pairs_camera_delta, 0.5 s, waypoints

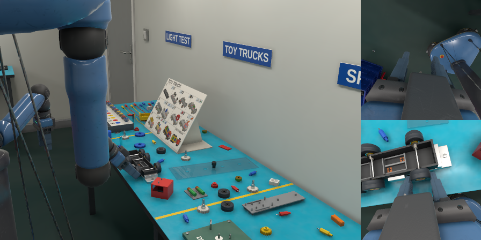R -183 206 1446, 59 63 50, 42 28 -86, 43. L -561 105 1520, -1 95 31, 63 25 -73, 52. Base. Camera 668, 1 -95 -31

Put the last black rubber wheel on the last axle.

R: position x=+4 y=+0 z=+4 rotation rx=+0.8 ry=+0.7 rz=-1.1 grip=-10 | L: position x=+3 y=+0 z=+2 rotation rx=-0.1 ry=-0.1 rz=+0.3 | base forward=+1 left=-1 turn_left=-0.1
